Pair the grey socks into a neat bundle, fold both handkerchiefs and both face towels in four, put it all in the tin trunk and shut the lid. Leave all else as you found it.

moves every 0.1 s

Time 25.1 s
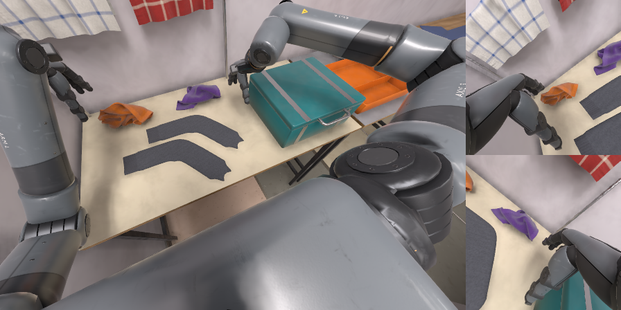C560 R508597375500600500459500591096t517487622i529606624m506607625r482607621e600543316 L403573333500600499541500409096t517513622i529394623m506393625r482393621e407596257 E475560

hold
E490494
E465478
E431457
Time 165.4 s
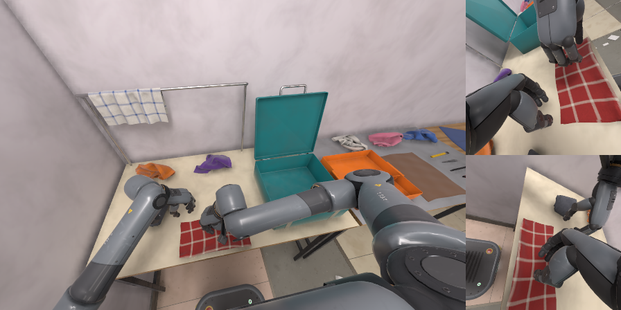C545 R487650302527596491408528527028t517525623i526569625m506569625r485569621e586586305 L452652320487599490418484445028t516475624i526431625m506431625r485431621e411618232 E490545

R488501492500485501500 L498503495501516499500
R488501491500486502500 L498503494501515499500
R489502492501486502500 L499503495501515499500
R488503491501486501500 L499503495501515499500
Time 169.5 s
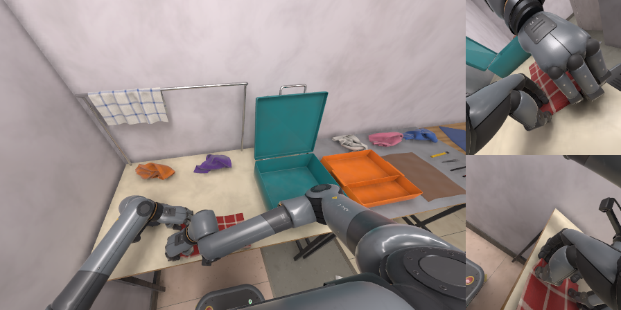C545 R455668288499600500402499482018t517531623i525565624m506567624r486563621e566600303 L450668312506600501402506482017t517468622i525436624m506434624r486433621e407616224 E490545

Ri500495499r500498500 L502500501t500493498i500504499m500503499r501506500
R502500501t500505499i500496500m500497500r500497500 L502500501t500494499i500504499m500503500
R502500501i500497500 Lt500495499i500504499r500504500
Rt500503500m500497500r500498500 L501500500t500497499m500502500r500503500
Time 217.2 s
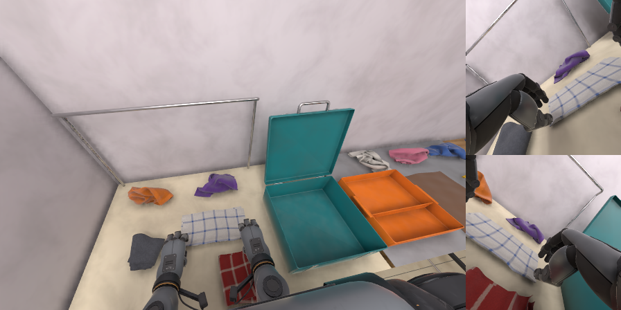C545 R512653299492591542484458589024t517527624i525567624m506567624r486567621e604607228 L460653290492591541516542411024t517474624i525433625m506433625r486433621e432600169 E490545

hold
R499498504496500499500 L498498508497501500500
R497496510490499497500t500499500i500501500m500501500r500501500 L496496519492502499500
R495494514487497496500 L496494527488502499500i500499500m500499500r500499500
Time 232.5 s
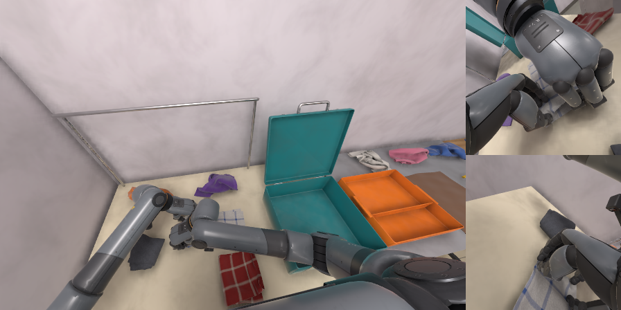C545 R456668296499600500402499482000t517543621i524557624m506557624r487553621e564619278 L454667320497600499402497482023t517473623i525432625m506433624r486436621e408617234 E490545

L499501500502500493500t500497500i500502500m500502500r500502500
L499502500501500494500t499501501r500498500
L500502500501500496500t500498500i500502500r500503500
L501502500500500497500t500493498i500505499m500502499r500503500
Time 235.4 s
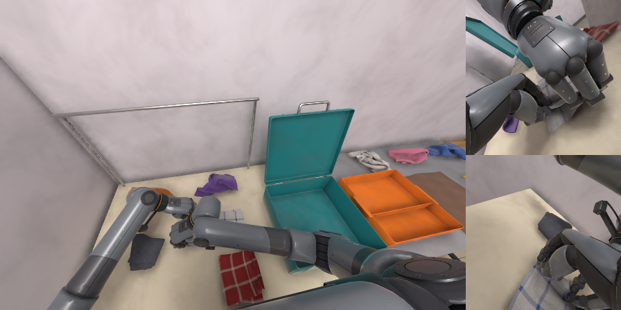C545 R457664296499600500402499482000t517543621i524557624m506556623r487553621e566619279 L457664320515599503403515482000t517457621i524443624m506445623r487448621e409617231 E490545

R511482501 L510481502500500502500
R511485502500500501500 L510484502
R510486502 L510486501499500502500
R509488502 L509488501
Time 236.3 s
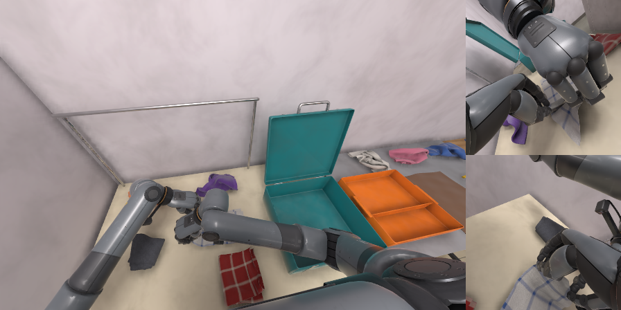C545 R463655297498600500402498482000t517543621i524557624m506556623r487553621e572617280 L462655321512599502402512482000t517457621i524443624m506445623r487448621e409617234 E490545

R495506500 L495506500500500501500
R490511499 L490511499500500503500
R488513499 L487513499499500503500
R487513499 L487513499499500503500
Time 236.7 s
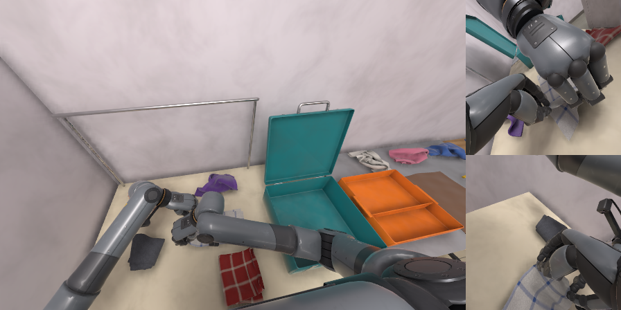C545 R459659297498600500402498482000t517543621i524557624m506556623r487553621e569618280 L458659321508600501402508482000t517457621i524443624m506445623r487448621e408617234 E490545

R489514499 L490513499500500503500
R492514499500500499500 L493514498500500504500
R493514499 L494513499499500504500
R493513498 L494512499499500503500m500501500
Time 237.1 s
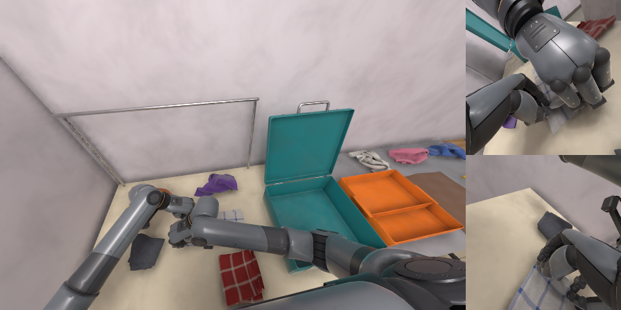C545 R455665297499600500402499482000t517543621i524557624m506556623r487553621e564619280 L454665320503600500402503482000t517457621i524443624m506445623r487448621e407616233 E490545

R495508499 L496507500500500502500t500497499i500505498r500498500
R498503499 Lt500504501i500500499m500497501r499494500e503502499
L500499500t499508502i500497500m500495501r499492500
Lt499509502i500496501
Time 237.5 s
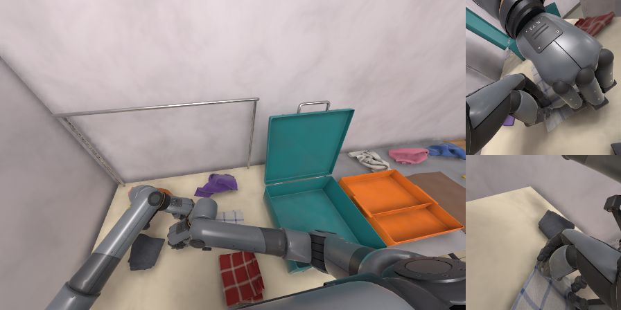C545 R454667296499600500402499482000t517543621i524557624m506556623r487553621e563619279 L453666320502600500402502482004t517462623i525442624m506441624r486442621e408617233 E490545

L500499500i500497501
Lt500505501i500497501m500497501r500497500
L499499500m500497500
Li500498500m500498500r500498500
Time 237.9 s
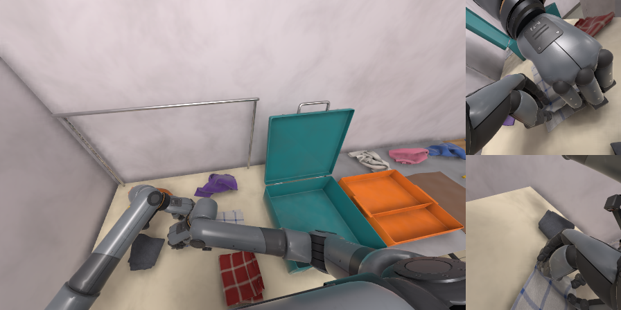C545 R454667296499600500402499482000t517543621i524557624m506556623r487553621e564619279 L453666320502600500402502482014t517468624i525438625m506438625r486438621e408617233 E490545

hold
Lt500502500i500498500m500499500r500498500
L500499500t500503500i500497500m500497500r500497500
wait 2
Lt500502500i500498500m500498500r500499500
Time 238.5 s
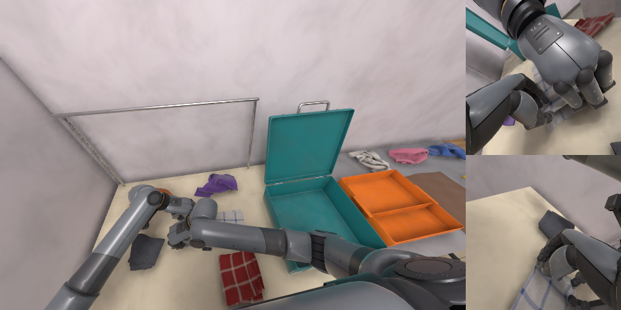C545 R454667296499600500402499482000t517543621i524557624m506556623r487553621e563619279 L453666320502600500402502482021t516472624i525435625m506435625r486435621e408617233 E490545

Lt500502500i500498500m500498500r500498500
L500499500i500498500
hold
Lt500502500i500498500m500498500r500498500
Lt500503500i500497500m500497500r500497500
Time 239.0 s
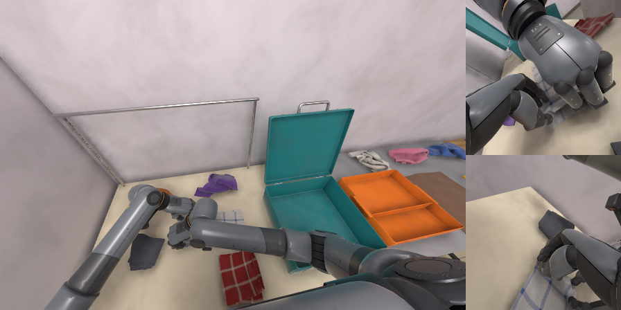C545 R454667296499600500402499482000t517543621i524557624m506556623r487553621e563619279 L453665320502600500402502482024t516473624i525433625m506433625r486433621e408617233 E490545

Li500498500
hold
L500499499t500502500i500499500m500499500r500499500
Lt500503500i500497500m500498500r500498500
Lm500498500r500498500
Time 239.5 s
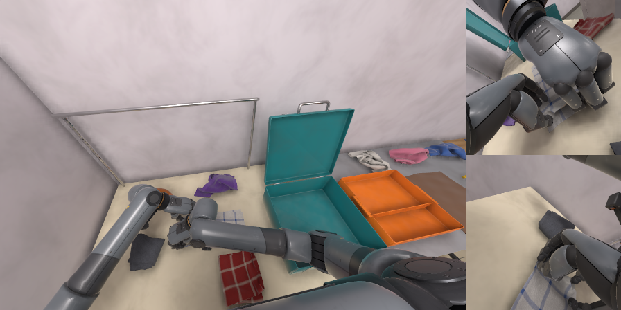C545 R454667296499600500402499482000t517543621i524557624m506556623r487553621e563619279 L453665320502600500402502482031t516477624i526430625m506430625r485429621e408616233 E490545

hold
Lr500499500
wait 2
L499503500500500499500
L498506499
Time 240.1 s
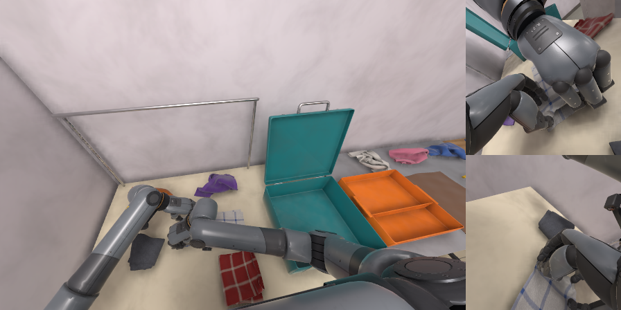C545 R454667296499600500402499482000t517543621i524557624m506556623r487553621e563619279 L453666320503600500402503482034t516478624i526428625m506428625r485428621e408617233 E490545

L498507499500500499500
L499507499501500498500
hold
hold
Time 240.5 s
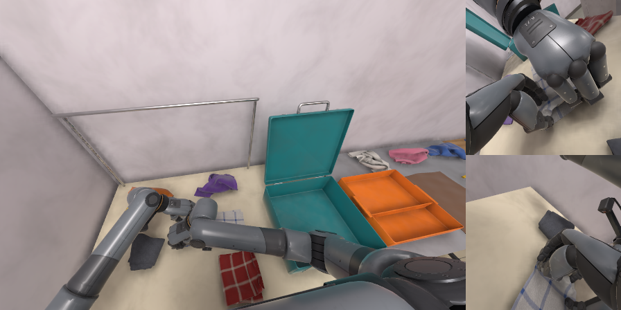C545 R454667296499600500402499482000t517543621i524557624m506556623r487553621e563619280 L453668320504600501402504482034t516478624i526428625m506428625r485428621e408617232 E490545

Lt501500500
hold
Lt501498500i500502500m500502500r500502500
Lt501495499r501506500
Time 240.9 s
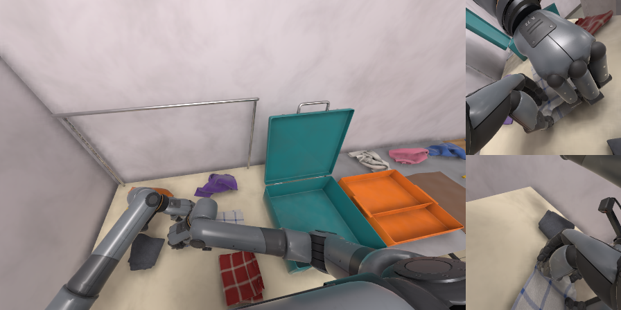C545 R454667296499600500402499482000t517543621i524557624m506556623r487553621e563619279 L452668320504600501402504482033t516478624i526429625m506429625r485429621e408617232 E490545

L502503500499500500500t501491498i500505499m500502499
Lt501485497i499507499m500503499r500504500
L503502500t501485497i499507498m500504499r500502500
L503501500t501489498i500506499r500502500
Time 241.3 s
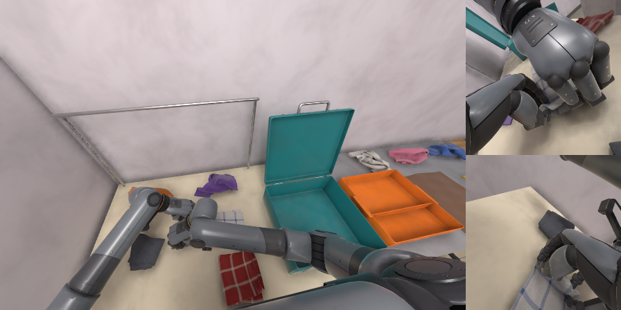C545 R454667296499600500402499482000t517543621i524557624m506556623r487553621e563619279 L453668320504600500402504482012t518463621i525436623m506433623r486434621e408617233 E490545

Lt501493498i500505499m500504499r500503500
L501500500m500503500r500503500
L502500500t500497500i500503500m500503500r500503500
Lt500497500i500503500m500503500r500503500
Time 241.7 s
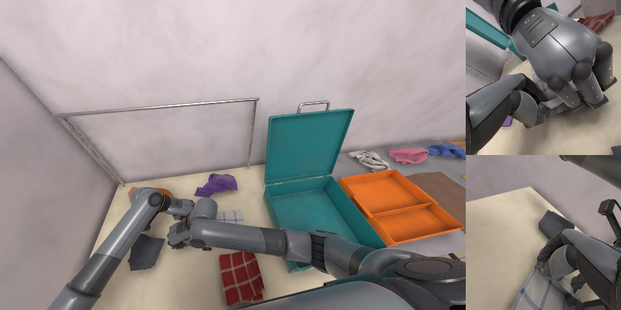C545 R454667296499600500402499482000t517543621i524557624m506556623r487553621e563619279 L454668320504600500402504482003t518458620i525441623m506437623r486438621e409617233 E490545

L502500500m500503500r500503500
Lt500497499i500503499m500503500r500503500
Lt500497499i500503499m500503500r500503500
hold
Lt500498500i500502500r500502500
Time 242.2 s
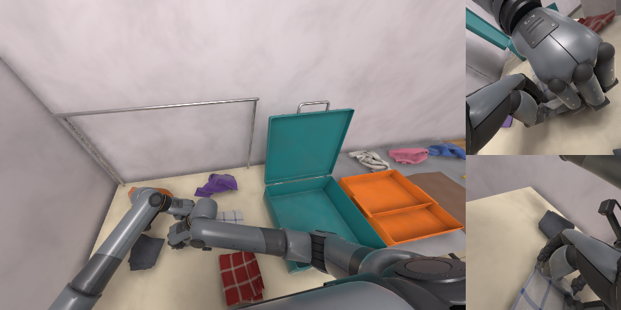C545 R454667296499600500402499482000t517543621i524557624m506556623r487553621e563619279 L455668320504600501402504482000t518457620i525442623m506441623r486442621e409617233 E490545

Li500503500
L500500500t500496499i500504499m500502500
L501500501t500495499i500504499r500501500
Lt501494498i500505498m500503499r500502500
L501500500
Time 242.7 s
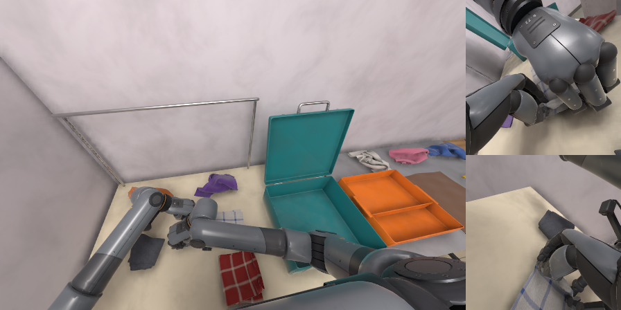C545 R454667296499600500402499482000t517543621i524557624m506556623r487553621e563619279 L455668320504600500402504482000t518457621i524442623m506442623r487444621e409617233 E490545

L502500500t501494498
hold
hold
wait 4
R501495500 L501495500500500501500
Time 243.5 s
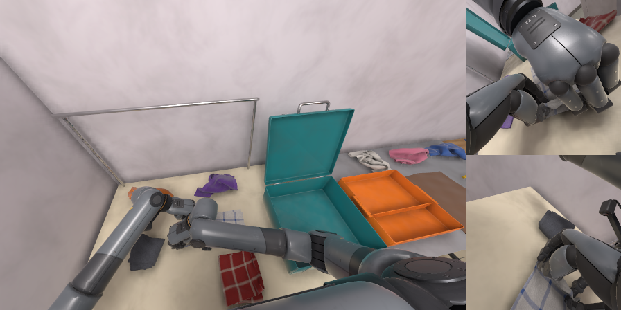C545 R454667296499600500402499482000t517543621i524557624m506556623r487553621e563619279 L455668320504600500402504482000t518457621i525442623m506442623r487445621e409617233 E490545

R501490500 L501489500
R501487500 L501487500500500502500
R501488500 L501488500m500502500
R501493500 L500492500
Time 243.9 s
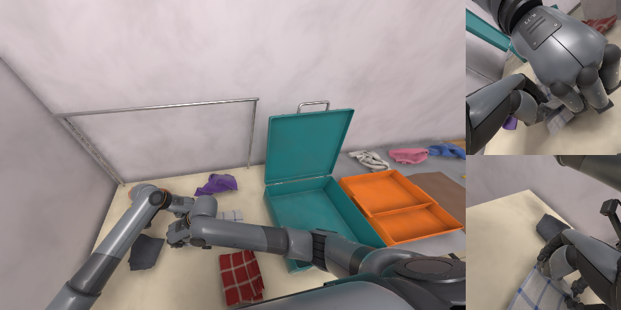C545 R455662296499600500402499482000t517543621i524557624m506556623r487553621e564619280 L456664320502600501402502482000t518457621i525442623m506442623r487445621e408617234 E490545

hold
Li499506499r500501500
Lt501494498
R501498500 L501499500m500502499
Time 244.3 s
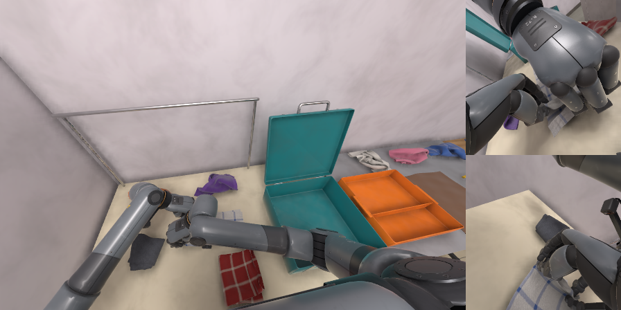C545 R455661296499600500402499482000t517543621i524557624m506556623r487553621e564619280 L456663320502600500402502482000t518457621i524443624m506444623r487445621e408617234 E490545

R506492500500500501500 L505492501t501493498i499507498r500501500
R511486501 L509484501500500501500
R512486502 L511483501t501492497r500501500
R511488502 L510487502499500501500m500502500r500501500
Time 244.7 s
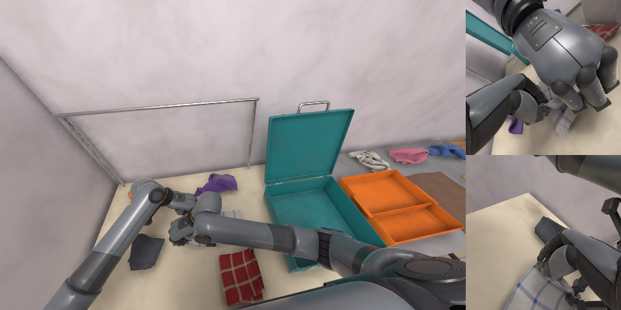C545 R458657297498600500402498482000t517543621i524557624m506556623r487553621e568618280 L458657321501600501402501482000t518457621i524443624m506444623r487446621e408616235 E490545

R511489502 L509489502
R511489502 L509489502500500501500
R512489502500500501500 L511489501t501492497i499508497m500502499r500501500
R514490502 L512490501500500501500
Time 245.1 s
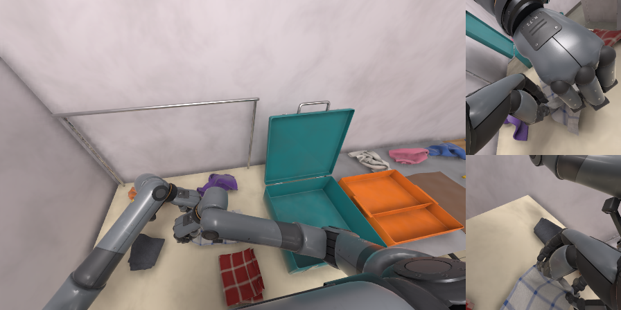C545 R463653297498600500402498482000t517543621i524557624m506556623r487553621e573617281 L462653321500600500402500482000t518457621i524443624m506445624r487447621e409616238 E490545

R515490502 L513490502
R515490502 L513490503500500501500
R515492502499500501500 L513492503499500501500
R516494502e514498494 L514493502e508503509
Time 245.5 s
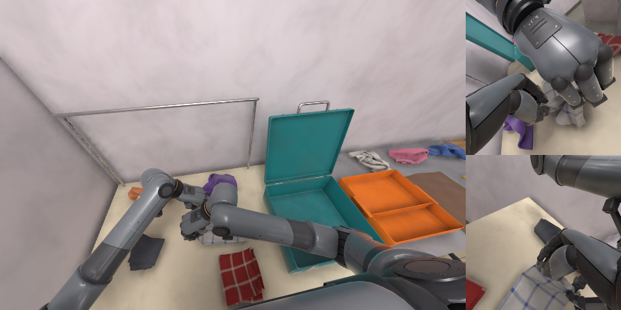C545 R470648298496600499402496482000t517543621i524557624m506556623r487553621e579615280 L468649322498600499402498482000t518457621i524443624m506445623r487448621e410617242 E490545

R517494503 L515494502500500502500
R517493503500500501500 L515493502
R518495503 L514495503500500501500
R517498503 L515498502499500501500
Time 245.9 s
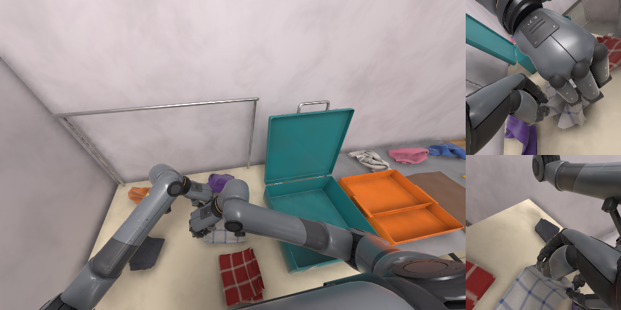C545 R477645300495600499402495482000t517543621i524557624m506556623r487553621e585613278 L474646323496600499402496482000t518457621i524443624m506445623r487448621e413617246 E490545

R517498503 L515498503
R517499502500500501500 L515498502500500501500
R517500502 L514500502500500502500
R517501503 L515501502
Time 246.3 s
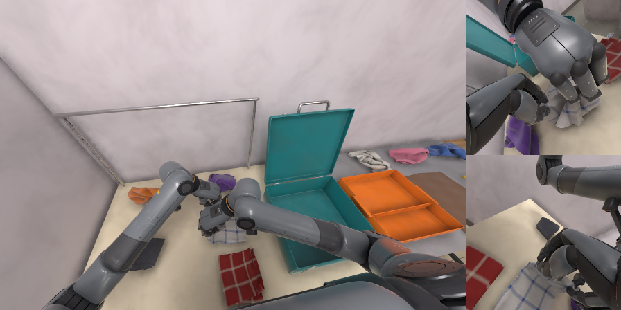C545 R485645301494600499402494482000t517543621i524557624m506556623r487553621e592610275 L481646324494600499402493482000t518457621i524443624m506445623r487448621e416617250 E490545

R517502503499500501500 L515502503500500501500
R517503503 L514503503500500501500
R518505503 L514504503500500501500
R517505503 L515505502500500501500
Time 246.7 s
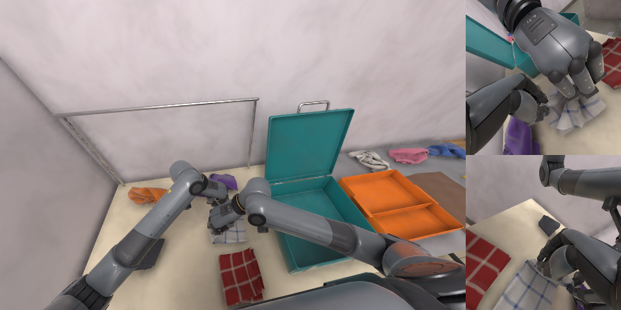C545 R492646302493600499402493482000t517543621i524557624m506556623r487553621e598607272 L487647325492600498402492482000t518457621i524443624m506445623r487448621e420618253 E490545

R517506502500500501500 L515506502500500501500
R517507502 L515507502500500501500
R516508502 L513508503500500501500
R515509502 L513509502500500501500
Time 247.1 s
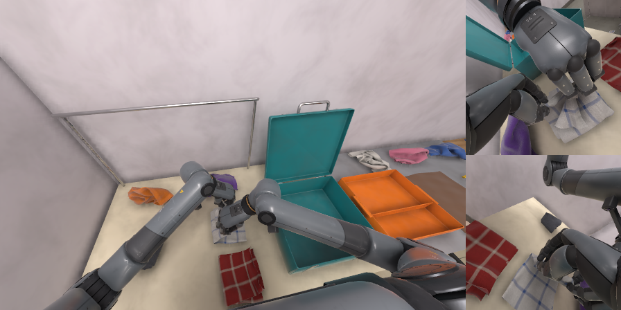C545 R499649303492600499402492482000t517543621i524557624m506556623r487554621e604604268 L493650327490599498402490482000t518457621i524443624m506445623r487448621e423618256 E490545

R515510503500500501500 L512510502500500501500
R514511502 L512510502500500501500
R513511502e505497492 L511510502500500501500
R512511502 L510511501
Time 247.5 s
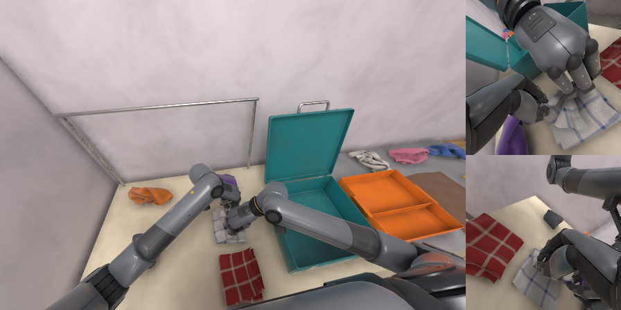C545 R505654304491600499402491482000t517543621i524557624m506556623r487554621e607601265 L498655327488599497402488482000t518457621i524443624m506445623r487448621e427618258 E490545

R510511501 L509511502500500501500
R509511501500500501500 L508511502
R509512502 L507512501
R508514501 L506513501
